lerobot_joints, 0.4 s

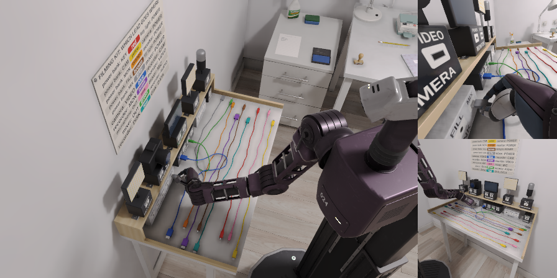R joints 7 11 17 64 -50 -66 156, 385 -483 825, 52 -52 -67, -73 -68 -4, 3, tips 10 29 104, 13 51 105, 5 38 52, -9 36 48, -17 32 46. Torso joints 823. Base. Camera 555 289 2048, -22 -58 -78, -93 36 0
{"j1.pos": 6.8, "j2.pos": 11.0, "j3.pos": 16.8, "j4.pos": 64.5, "j5.pos": -50.2, "j6.pos": -65.8, "j7.pos": 156.0, "grip.pos": 4, "thumb_x.pos": 10.0, "thumb_y.pos": 29.1, "thumb_z.pos": 103.7, "index_x.pos": 13.0, "index_y.pos": 51.4, "index_z.pos": 105.0, "middle_x.pos": 5.4, "middle_y.pos": 37.7, "middle_z.pos": 52.4, "ring_x.pos": -8.9, "ring_y.pos": 36.1, "ring_z.pos": 47.7, "little_x.pos": -17.1, "little_y.pos": 32.3, "little_z.pos": 45.6, "t1.pos": 823.2, "forward.pos": 0.0, "left.pos": 0.0, "turn_left.pos": 0.0}

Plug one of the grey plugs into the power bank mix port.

{"j1.pos": 8.6, "j2.pos": 11.2, "j3.pos": 17.4, "j4.pos": 62.4, "j5.pos": -49.9, "j6.pos": -65.7, "j7.pos": 156.9, "grip.pos": 0, "thumb_x.pos": 15.5, "thumb_y.pos": 49.8, "thumb_z.pos": 95.2, "index_x.pos": 17.1, "index_y.pos": 30.6, "index_z.pos": 95.9, "middle_x.pos": 5.3, "middle_y.pos": 37.8, "middle_z.pos": 53.2, "ring_x.pos": -9.1, "ring_y.pos": 36.2, "ring_z.pos": 47.2, "little_x.pos": -16.3, "little_y.pos": 32.3, "little_z.pos": 46.0, "t1.pos": 823.2, "forward.pos": 0.1, "left.pos": -0.1, "turn_left.pos": 0.0}
